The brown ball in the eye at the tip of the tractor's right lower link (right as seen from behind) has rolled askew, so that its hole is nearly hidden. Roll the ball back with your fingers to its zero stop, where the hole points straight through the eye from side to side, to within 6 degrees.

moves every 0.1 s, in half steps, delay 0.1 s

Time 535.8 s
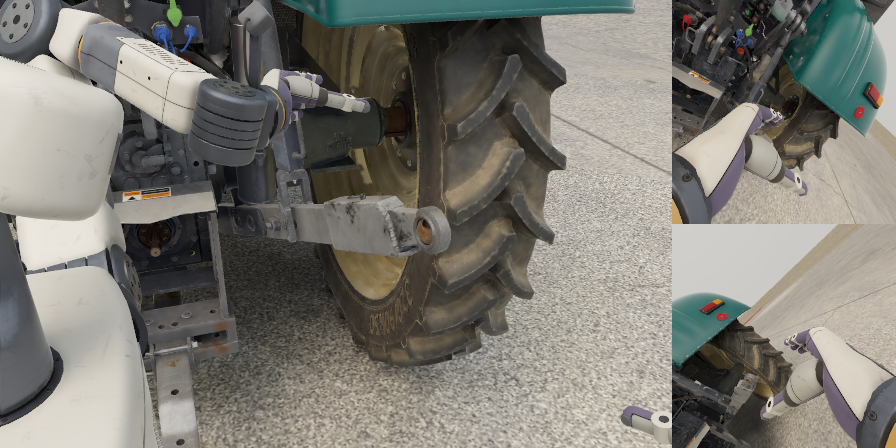C530 R573585332462517591591489540096t515488623i521606624m504606625r487607622l472604602e531638233 L501555434583522552553500415096t515512623i521394624m504394625r487393622l472396602e410537434

hold
Lt507496501i500497499m500499500
Lt537474501i501491496m500491499r500496499
Lt558443487i503475486m500478495r499487495l497496497
Lt551418467i505469479m500461482r497472485l494491493
Lt512411453i505470475m500464479r496469480l490484486
Lt487437463i503485485m501480487r496478484l491484485
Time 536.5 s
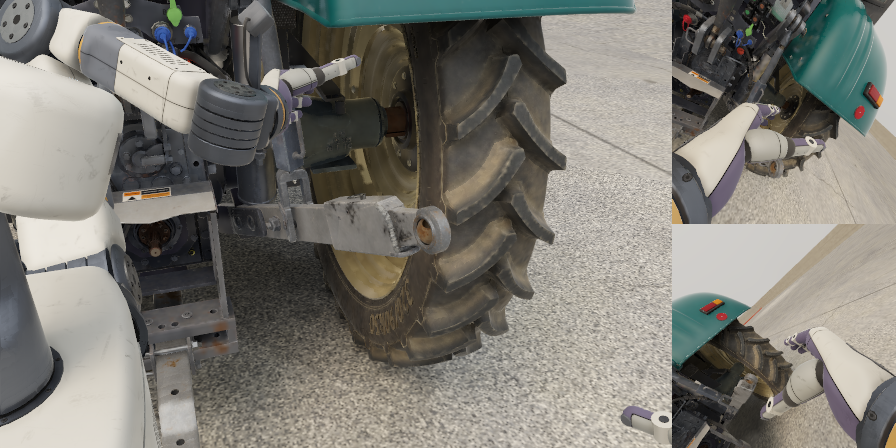C530 R573585332462517591591489540096t515488623i521606624m504606625r487607622l472604602e531638233 L501555434583522552553500415075t573462613i524373613m504371620r486379616l470394601e410537434

Lt479467480i501496496m501493493r498491492l494492492
Lt487489495i501498498m500501501l497497497
Lt495503506i501507506m500530517r500513510l499501500
Lt491511513i502519515m500585512r503561520l502525513
Lt484517516i502528519m501605470r506598491l511567505
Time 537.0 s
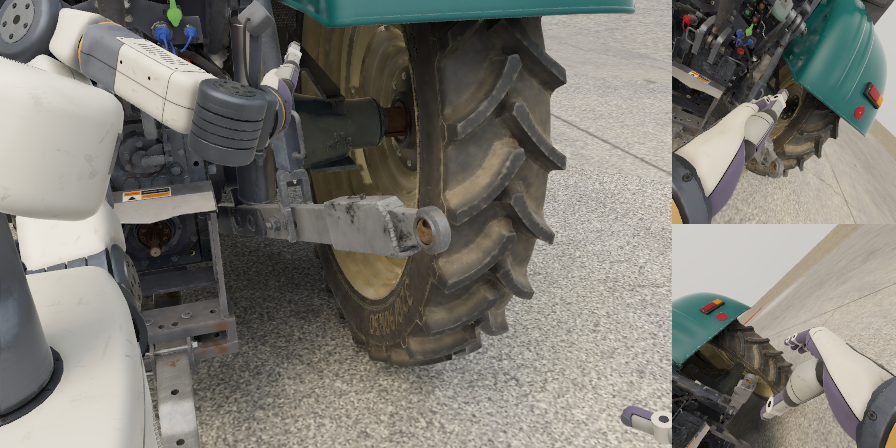C530 R573585332462517591591489540096t515488623i521606624m504606625r487607622l472604602e531638233 L501555434583522552553500415026t559400578i527360602m504356611r483360603l461382591e410537434

Lt475518512i502520513m501576442r507587450l516578472
Lt482512506i500513507m501528448r504544439l512553453
Lt489504500i500506502l507517461
Lt498503501m500499493r500499488l503500484
Li500501500l501499494
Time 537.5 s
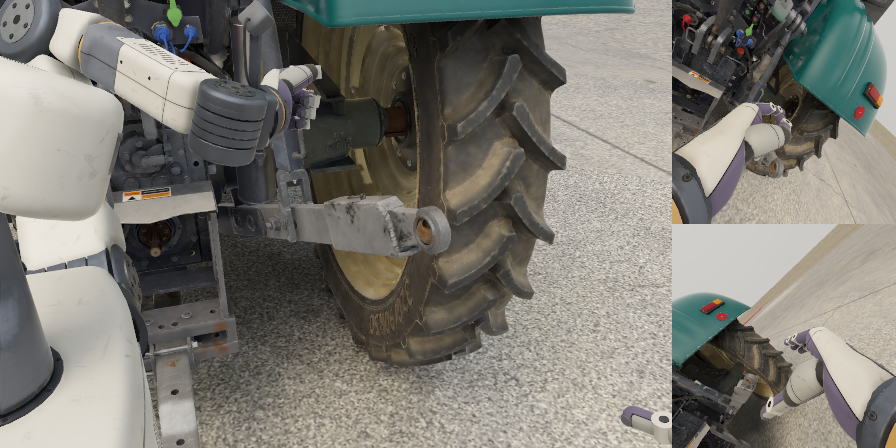C530 R573585332462517591591489540096t515488623i521606624m504606625r487607622l472604602e531638233 L501555434583522552553500415000t533420595i529389621m506460567r490462562l477464562e410537434

L500502500t501503501l501500498
L504508501494502500500l500500498
L513520503485506498500t500501499l500500498
L521536503474508495500e502518516
L530550502465510493500l500499499e505522519
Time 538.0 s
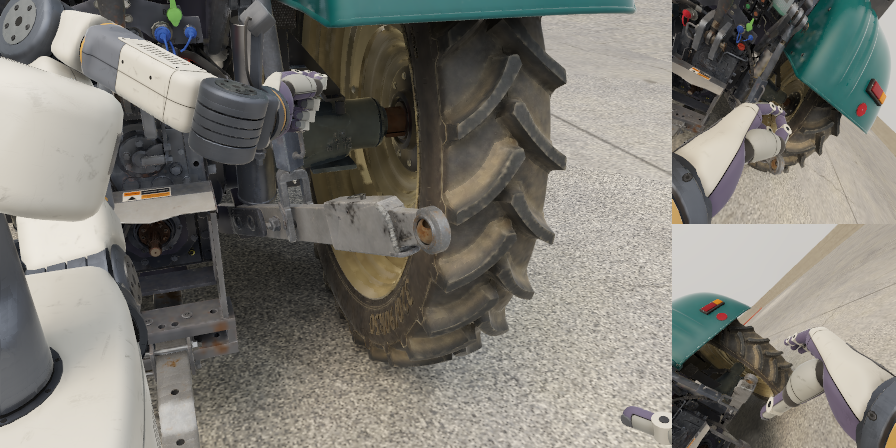C530 R573585332462517591591489540096t515488623i521606624m504606625r487607622l472604602e531638233 L502557434584523550552496415000t533422595i529390621m505459564r490462559l478463556e410539435

L537564498454514491500e505530526
L541574491443516488500e505542534
L545582484429514484500e506552538
L547586475419512482500e506560540
L550588462407510479500e506570540
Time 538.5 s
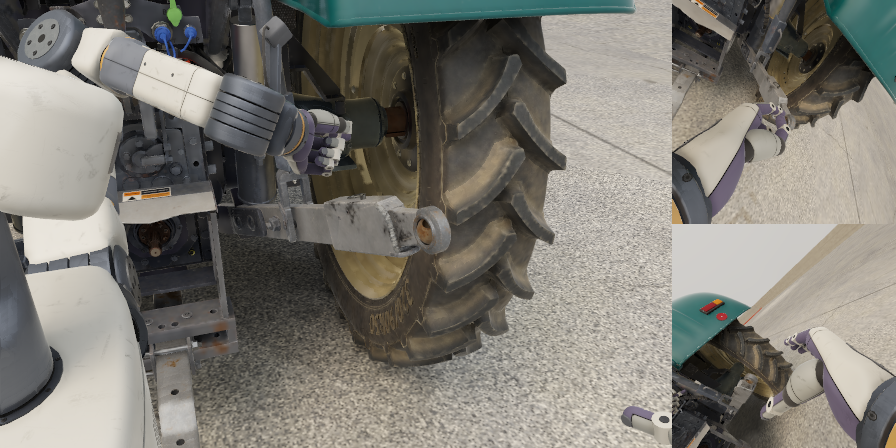C530 R573585332462517591591489540096t515488623i521606624m504606625r487607622l472604602e531638233 L513576431591532525539448424000t533422594i529390621m505459564r490462559l478463555e412550444

L551582451398506475500e505578540
L551570443388500474500e504586538
L551554441379494474500e503594536
L550536445371488474500e500600531
L548516456365480476500
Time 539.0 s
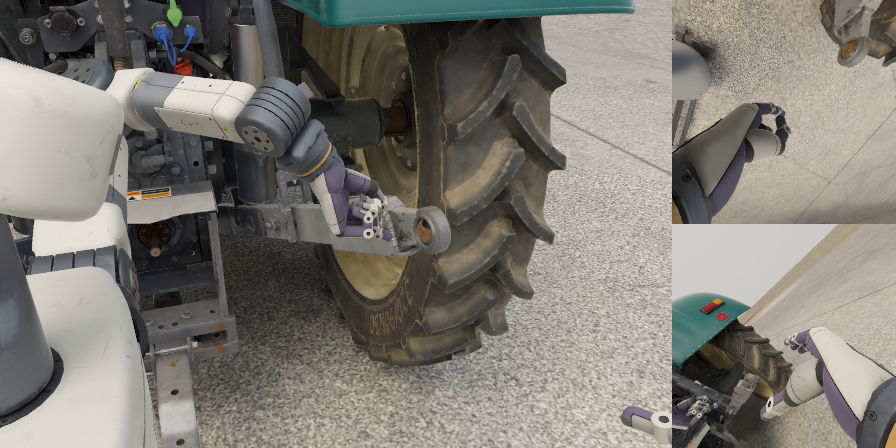C530 R573585332462517591591489540096t515488623i521606624m504606625r487607622l472604602e531638233 L526593417598520498521402501000t533422594i529390621m505459564r490462559l478463555e413571453

L547500473361474477500
L547488498358468478500
L545484527356464480500
L540486558357460484500e488612495
L533498586360456486500e482612486
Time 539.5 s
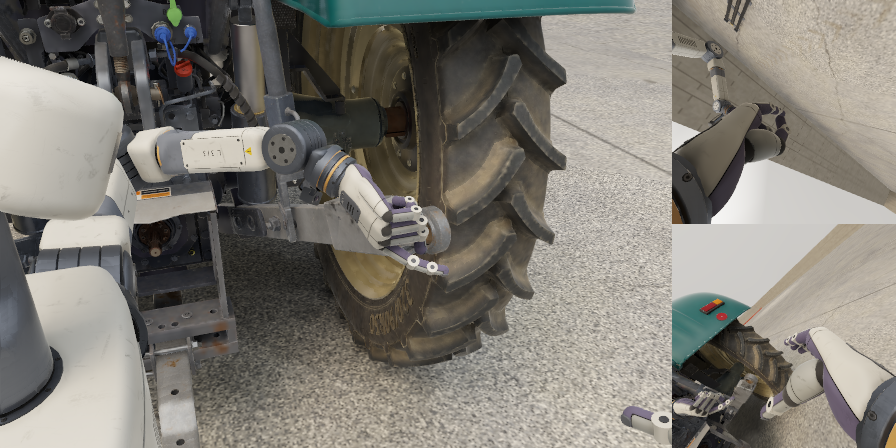C530 R573585332462517591591489540096t515488623i521606624m504606625r487607622l472604602e531638233 L536592415599505509494457590000t533422594i529390621m505459564r490462559l478463555e412592456

L523516610362454487500e480608478
L513538625368452488500
L501562636375450488500
L490582635383448490500
L478602626392450491500
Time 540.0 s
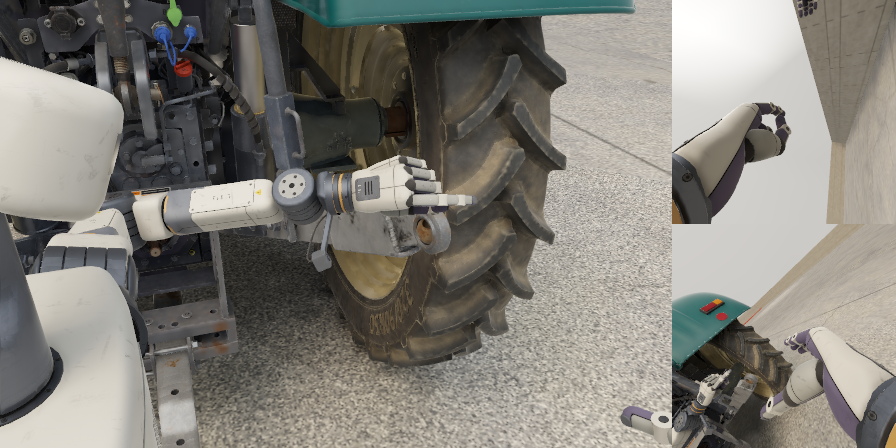C530 R573585332462517591591489540096t515488623i521606624m504606625r487607622l472604602e531638233 L541598444591523534460565564000t533422594i529390621m505459564r490462559l478463555e408618450

L468614614401450493500e480564462
L462618597414454494500e480554464
L457616580427458497500e483544467
L457608563437462498500e485538469
L460592546450466499500e489530474
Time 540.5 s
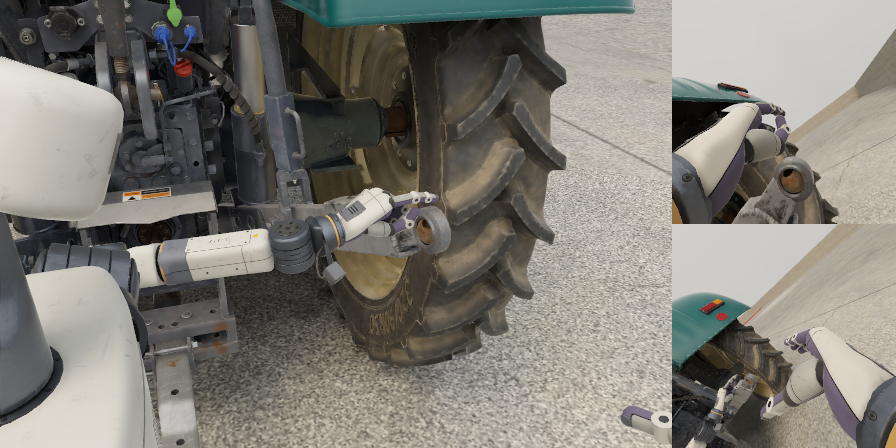C530 R573585332462517591591489540096t515488623i521606624m504606625r487607622l472604602e531638233 L533627471578550539456587477000t533422594i529390621m505459564r490462559l478463555e403634441

L467576532461474500500e490522480
L476556519473482501500e494516487
L486532510485488500500e496508493
Le499502498
L498502501
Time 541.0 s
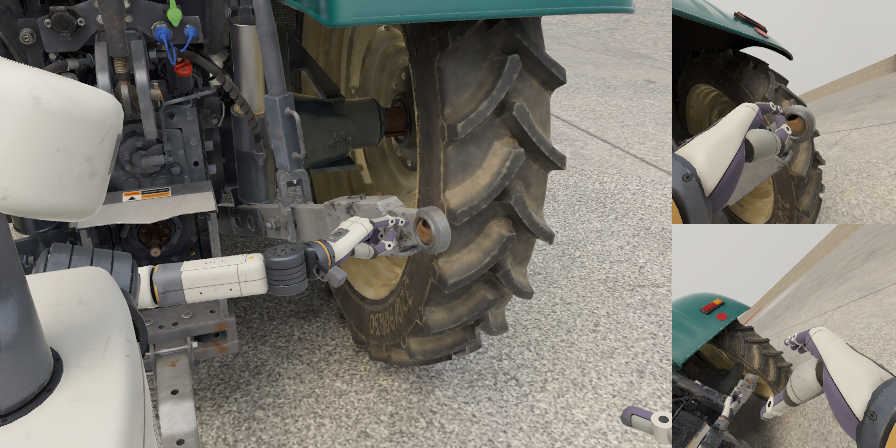C530 R573585332462517591591489540096t515488623i521606624m504606625r487607622l472604602e531638233 L525645479570561536464574443000t533422594i529390621m505459564r490462559l478463555e401639436

hold
hold
hold
L519504518
L538510533
L545514536
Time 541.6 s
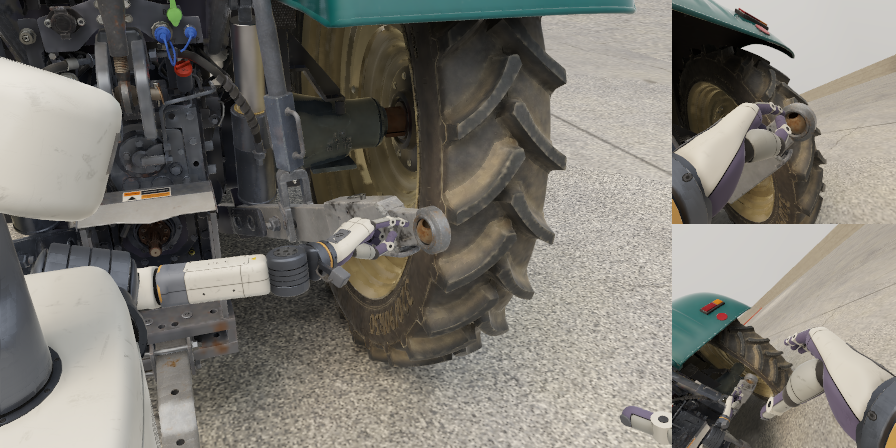C530 R573584332462517591591489540096t515488623i521606624m504606625r487607622l472604602e531638233 L527646481570561537465574443000t533422594i529390621m505459564r490462559l478463555e402640436

L540516527498502501500
L529514517
L520512511500500500500
L510516508
L505522505
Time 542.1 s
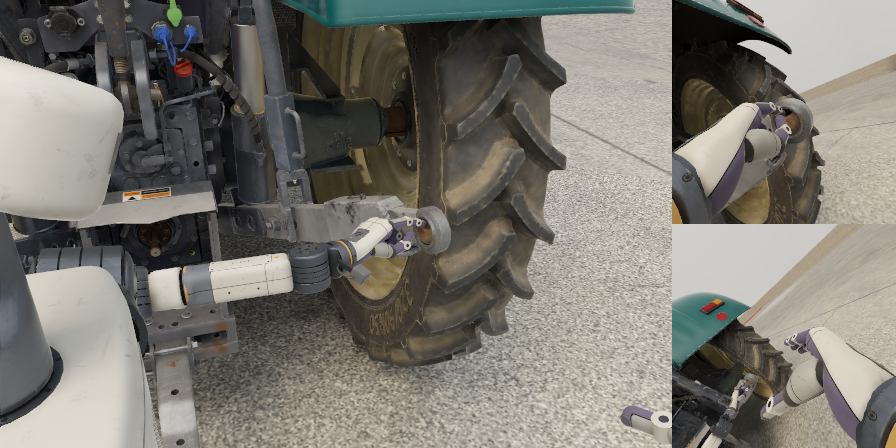C530 R573585332462517591591489540096t515488623i521606624m504606625r487607622l472604602e531638233 L535650486570562536464574443000t533422594i529390621m505459564r490462559l478463555e411642438

L501528504
L499532504
L498536507
L500534506e502510493
L499528504i498506503
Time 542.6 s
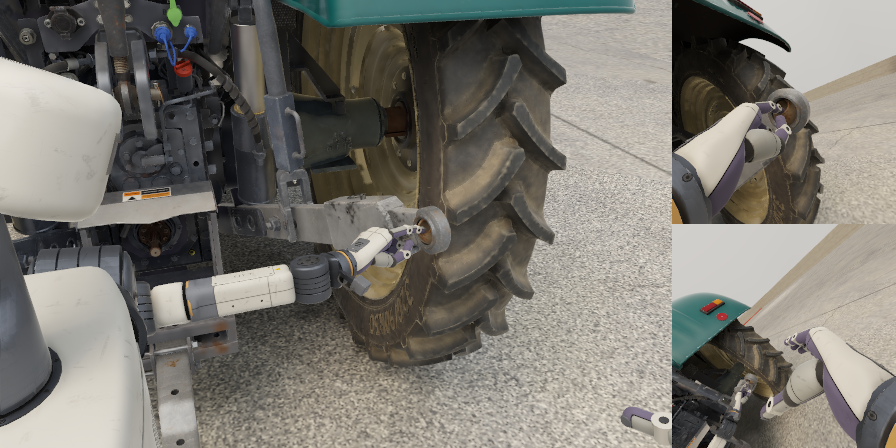C530 R573585332462517591591489540096t515488623i521606624m504606625r487607622l472604602e531638233 L535656487570561536465574443000t533422594i530385619m505459564r490462559l478463555e413648434

L499524502i498507503
L497520503i497508503
L497516503
L499514502i497510504
hold
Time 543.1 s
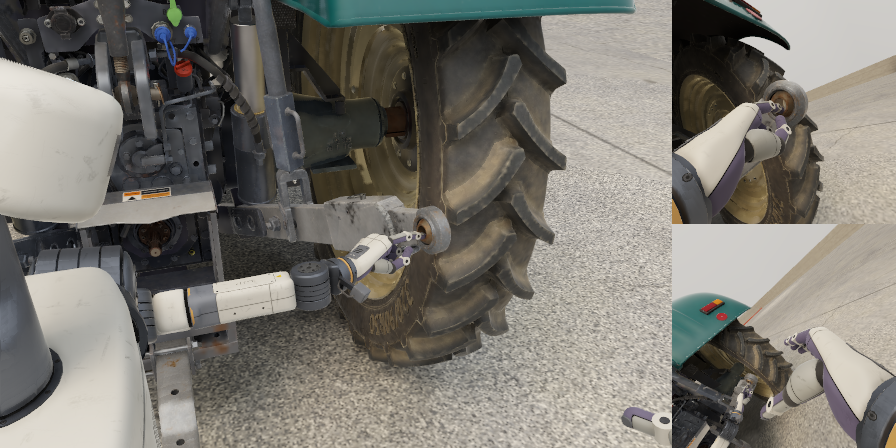C530 R573585332462517591591489540096t515488623i521606624m504606625r487607622l472604602e531638233 L536659487570561536465575444000t533422594i531383618m505459564r490462559l478463555e414650432

Li496515506
hold
Li496514505
L496506501i495515505
L496500499i495516506
L491492496i495516505
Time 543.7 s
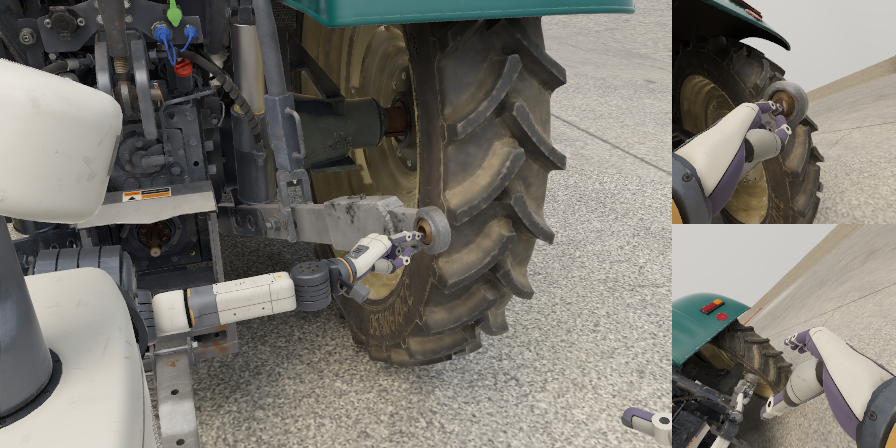C530 R573585332462517591591489540096t515488623i521606624m504606625r487607622l472604602e531638233 L535659487571561537465575444000t533422594i530386619m505459564r490462559l478463555e414650432

L485488491i496516505
L476484486i497514504
L463476479i500501501
L446466467i502491498
L428458457i503490497e422458494
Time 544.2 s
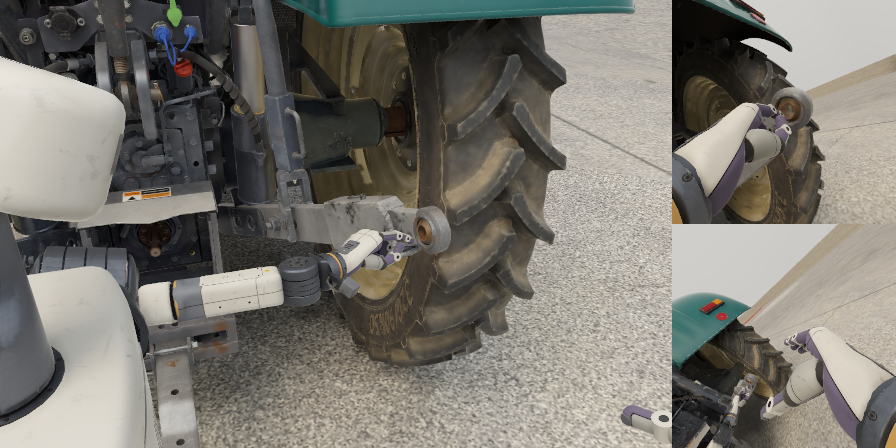C530 R573585333462517591591489540096t515488623i521606624m504606625r487607622l472604602e531638233 L529654484570562536465574443000t533422594i526400625m505459564r490462559l478463555e408646434

L423452452i502492497
L426450454
L446462467i501498499
L473480482
hold
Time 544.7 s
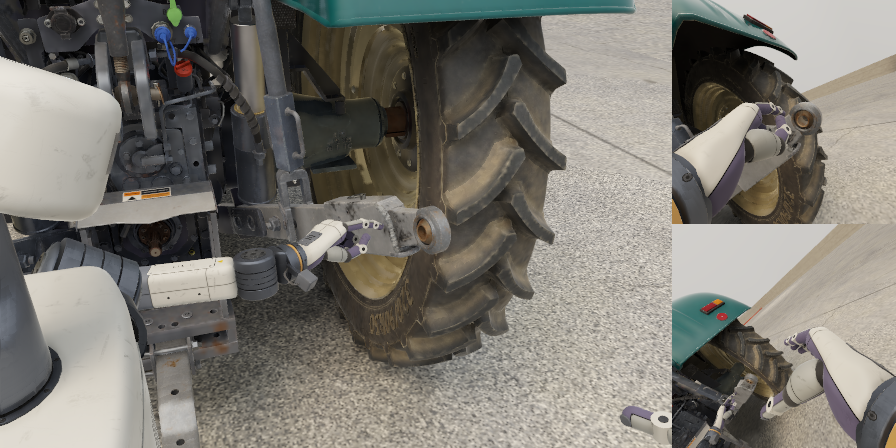C530 R573584332462517591591489540096t515488623i521606624m504606625r487607622l472604602e531638233 L513643474570562536464574443000t533422594i529390621m505459564r490462559l478463555e389637430

hold
hold
hold
hold
hold
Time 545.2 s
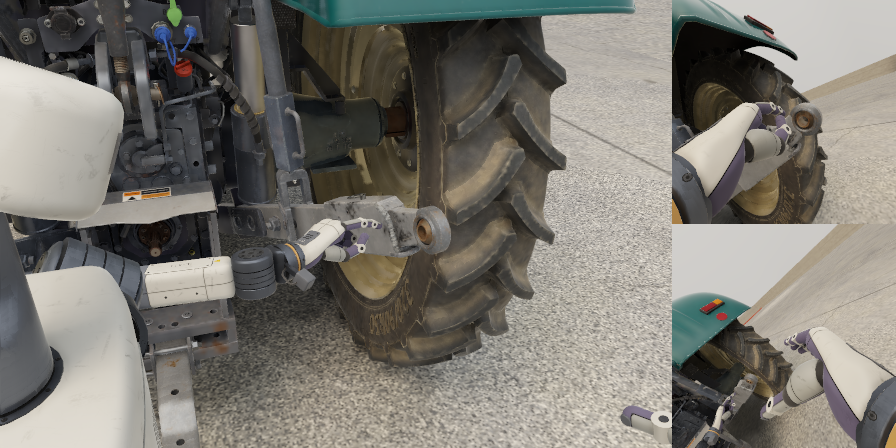C530 R573585332462517591591489540096t515488623i521606624m504606625r487607622l472604602e531638233 L512643473570562536464574443000t533422594i529390621m505459564r490462559l478463555e388637429

hold
hold
hold
hold
hold
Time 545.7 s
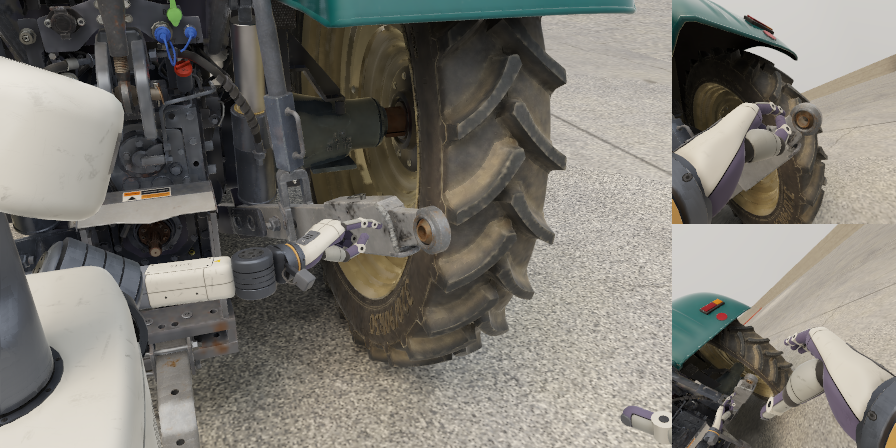C530 R573585332462517591591489540096t515488623i521606624m504606625r487607622l472604602e531638233 L512643473570562536464574443000t533422594i529390621m505459564r490462559l478463555e388637429

hold
hold
hold
hold
hold
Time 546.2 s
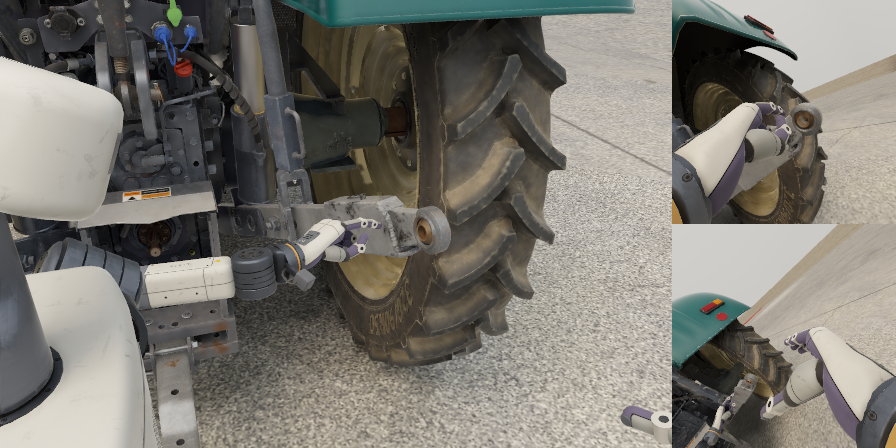C530 R573585332462517591591489540096t515488623i521606624m504606625r487607622l472604602e531638233 L512643473570562536464574443000t533422594i529390621m505459564r490462559l478463555e388637429

done
